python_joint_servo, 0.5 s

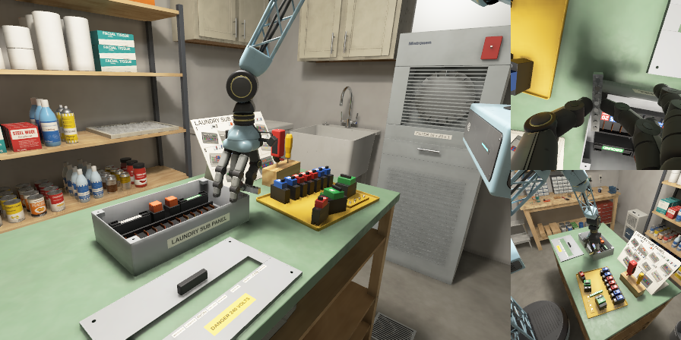R joints 21 48 21 109 -37 30 -59, 681 -62 124, -1 -4 -100, 8 100 -4, 9, tips 0 -16 175, 30 95 176, 0 16 178, -30 94 177. Torso joints 705. Camera 252 626 424, 47 -82 -31, -86 -50 1
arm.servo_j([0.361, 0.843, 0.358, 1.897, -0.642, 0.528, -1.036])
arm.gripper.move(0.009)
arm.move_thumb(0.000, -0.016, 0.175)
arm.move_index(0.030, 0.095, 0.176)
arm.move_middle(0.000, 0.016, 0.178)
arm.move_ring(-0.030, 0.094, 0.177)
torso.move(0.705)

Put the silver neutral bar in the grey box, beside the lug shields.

arm.servo_j([0.288, 0.982, 0.526, 1.656, -0.781, 0.682, -1.480])
arm.gripper.move(0.000)
arm.move_thumb(0.000, -0.009, 0.172)
arm.move_middle(0.000, 0.002, 0.172)
arm.move_ring(-0.030, 0.095, 0.177)
